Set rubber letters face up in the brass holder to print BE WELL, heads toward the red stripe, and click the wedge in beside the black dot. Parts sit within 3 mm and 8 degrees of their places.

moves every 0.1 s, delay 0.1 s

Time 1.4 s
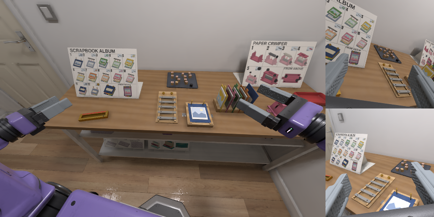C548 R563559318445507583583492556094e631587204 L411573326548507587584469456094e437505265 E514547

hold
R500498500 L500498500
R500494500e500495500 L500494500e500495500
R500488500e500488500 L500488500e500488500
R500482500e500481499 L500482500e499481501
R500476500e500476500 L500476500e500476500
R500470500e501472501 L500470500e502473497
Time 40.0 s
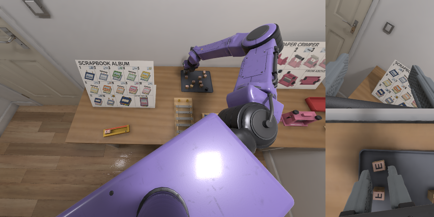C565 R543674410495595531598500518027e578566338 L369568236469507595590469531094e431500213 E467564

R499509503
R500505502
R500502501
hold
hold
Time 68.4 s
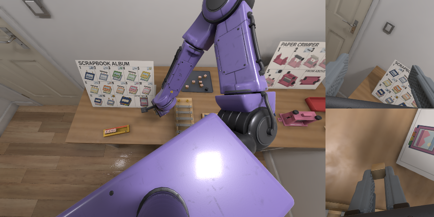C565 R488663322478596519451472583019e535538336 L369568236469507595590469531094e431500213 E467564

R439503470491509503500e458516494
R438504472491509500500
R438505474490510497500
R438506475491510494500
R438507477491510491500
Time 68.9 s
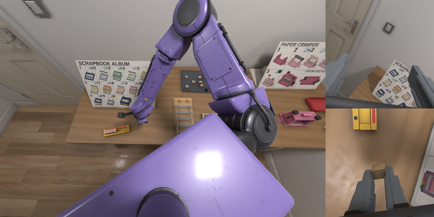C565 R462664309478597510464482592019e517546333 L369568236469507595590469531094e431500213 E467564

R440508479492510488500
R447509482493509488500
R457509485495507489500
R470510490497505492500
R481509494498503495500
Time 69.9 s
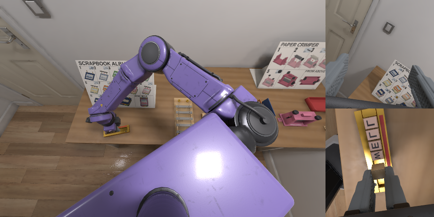C565 R433670299500600500479500598019e495563322 L369568236469507595590469531094e431500213 E467564

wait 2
R500504501
R500508501
R500511501
R500511500
R500510500
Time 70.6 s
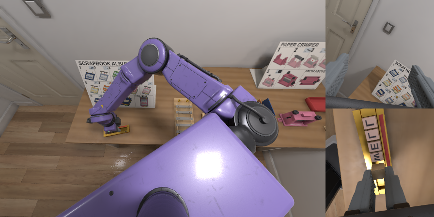C565 R433673299500600500479500598019e495565322 L369568236469507595590469531094e431500213 E467564

R500508500
R500508501
R500507501
R500507500
R499506500
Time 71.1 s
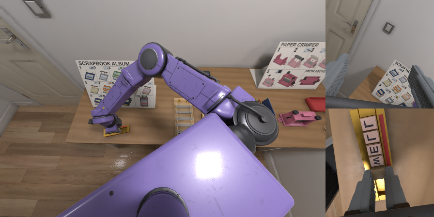C565 R433676299500600500479500598019e494568321 L369568236469507595590469531094e431500213 E467564

R498504500
R497501500
R497500500
R497500500
R498501500
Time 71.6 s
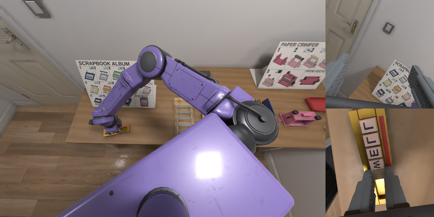C565 R433678299500600500479500598019e494569321 L369568236469507595590469531094e431500213 E467564

hold
hold
hold
R500500500501500500510
R500500500501500500508
hold
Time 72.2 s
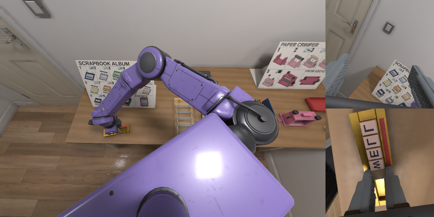C565 R432678298500600500479500598021e493570320 L369568236469507595590469531094e431500213 E467564

hold
R500496500
R500488500
R505480502500501502500
R513475504501503504500
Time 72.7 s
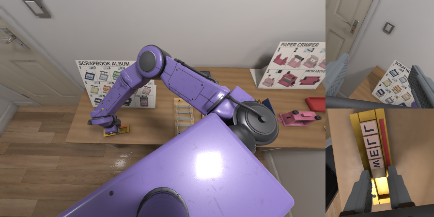C565 R432676298500600501479499598027e493569320 L369568236469507595590469531094e431500213 E467564

R527476510503506507500
R541481515504509511500
R553487520505512513500
R559491521504513513500e541463520
R561492522503513511500
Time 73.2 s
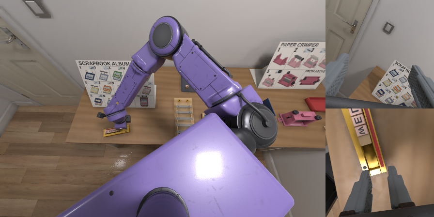C565 R446668304486599507490492599027e504555328 L369568236470507595590469531094e431500213 E467564

R561493523503513509500
R561494525503513508500
R561496526503514506500
R561497528502514504500
R560498529502514502500
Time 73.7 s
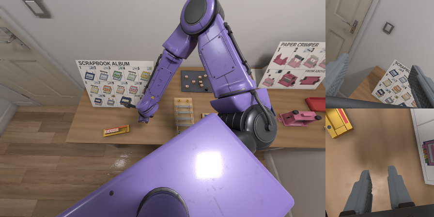C565 R472665315475596515511488599027e525546336 L369568236470507595590469531094e431500213 E467564

R560498531502514500500
R560498531502514498500
R560498533502515497500e550489496
R560499535502515496500
R559499537503515496503
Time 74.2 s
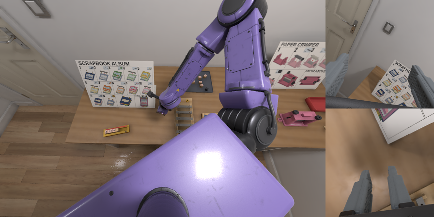C565 R497664328479595521531486594027e550543340 L369568236470507595590469531094e431500213 E467564

R558499538502514496500
R558500539502514496500
R557500541502514496500
R557500542503515496500
R556500544503515496500
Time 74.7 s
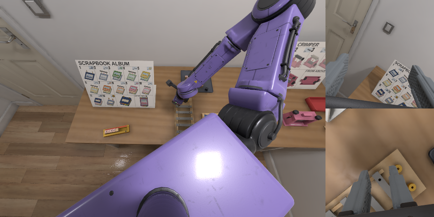C565 R521663343488596527549482585030e569539334 L369568236470507595590469531094e431500213 E467564

R555501545502515497500e513490489
R554501546502514497500
R553501547502514498500
R551501547501514500500
R550502548501514502500
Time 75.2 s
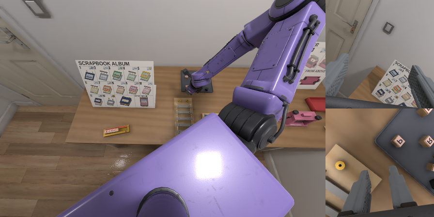C565 R544664362497595531565478573030e576535330 L369568236469507595590469531094e431500213 E467564

R548502548501513504500
R547503548500512506500
R545504549500512508500
R543504550500512510500
R540505552501511512500
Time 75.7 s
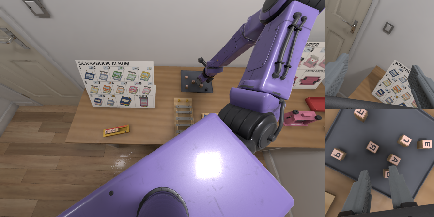C565 R564666382495595531579485559030e571536332 L369568236469507595590469531094e431500213 E467564

R536506548501509512500
R530507541501508512500
R524508531500506510500
R516508521500505507500
R509507512
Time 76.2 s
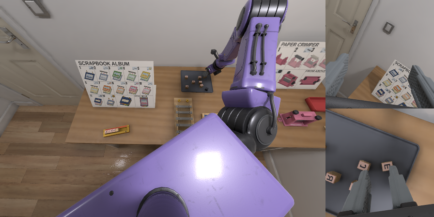C565 R577669400484593532587499549030e563547339 L369568236469507595590469531094e431500213 E467564

R503504506501501502500
hold
hold
hold
hold
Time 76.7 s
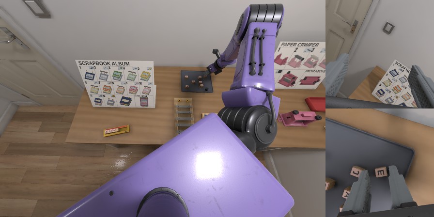C565 R579670403482593533588501547030e566552340 L369568236469507595590469531094e431500213 E467564

hold
hold
hold
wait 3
R500504502500500499497
R499509504499500499500
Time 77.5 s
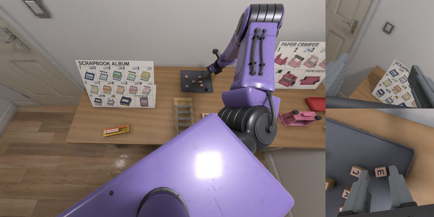C565 R579670403482592533588501547030e566552340 L369568236469507595590469531094e431500213 E467564

R498513505
R497514505
R497513505
R498512504
R498509503
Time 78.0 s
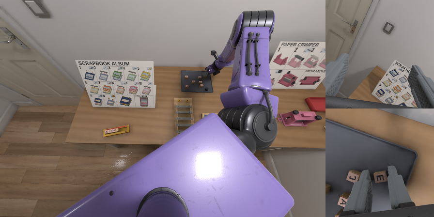C565 R578675405482593532588500547027e565557342 L369568236469507595590469531094e431500213 E467564

R499505502
R499502501
R500501501
hold
R500500500500500500489
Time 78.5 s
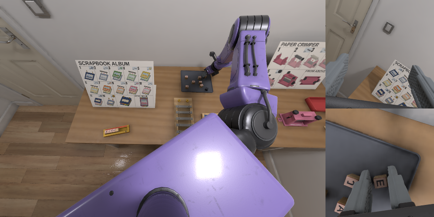C565 R577677406482593532588500547027e564559342 L369568236469507595590469531094e431500213 E467564

hold
hold
hold
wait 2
R500492500
R500484499
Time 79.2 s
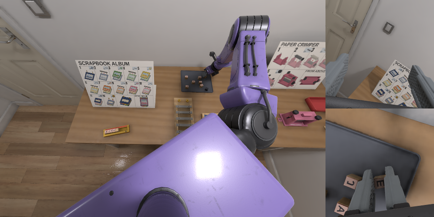C565 R577677406482593532588500547019e564559342 L369568236469507595590469531094e431500213 E467564

R496474495500502499500
R491470487499505497500
R481473473498510496500
R473480459498515494500
R466488449498519495500
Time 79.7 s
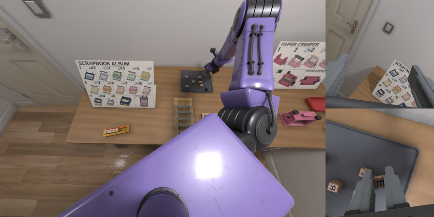C565 R574667401487594533591498541019e561548340 L369568236469507595590469531094e431500213 E467564

R463492445498520496500
R460495444497520499500e556482473
R457496445497519501500
R454497447498518504500
R451496450499518506500
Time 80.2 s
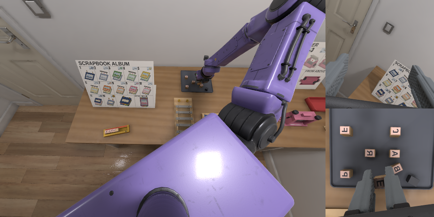C565 R558664378500595532599495514019e574536331 L369568236469507595590469531094e431500213 E467564

R449497451499519509500
R449497452498519510500
R449498453498519511500
R449498454497518512500e513527503
R447499455496518512500e508531508
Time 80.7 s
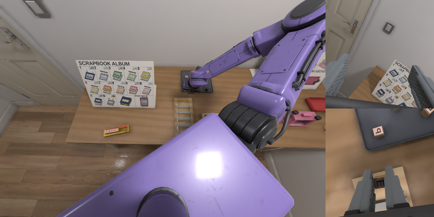C565 R537663357497595531599508486019e588542327 L369568236469507595590469531094e431500213 E467564

R445499456495518513500e500532512
R444500457495518512500e490531518
R444500459495518513500e476524522
R443501460494518512500e465518526
R441501461493518513500e457516526
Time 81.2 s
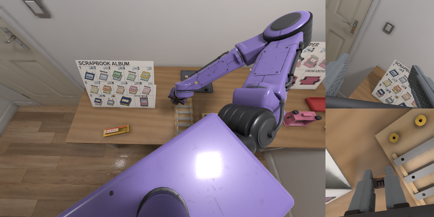C565 R514662339488596527589523459019e586555333 L369568236469507595590469531094e431500213 E467564

R440501462491517512500e453515524
R439501463491517512500
R438502464490517510500e449522518
R438503465491518507500e450535515
R439504467491519503500e449543510 Le498500499
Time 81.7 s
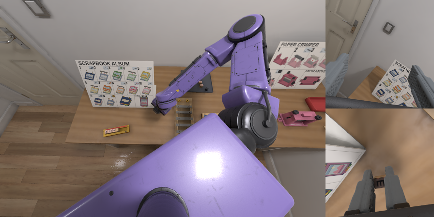C565 R489662323479596520570529435019e565561343 L369568236469507595590469531094e431500213 E467564

R439504468491519500500e448549505
R441505471492519495500e439544499
R443505472493518491500
R448505475494518488500
R451504477496517486500
